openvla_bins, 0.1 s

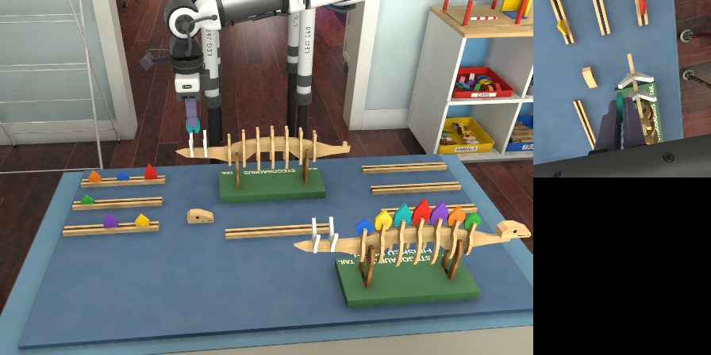R -164 -127 1041, -1 81 59, -10 -59 80, 5. Base. Camera 739, 1 -81 -59

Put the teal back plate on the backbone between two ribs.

146 124 131 128 128 128 1 128 128 128
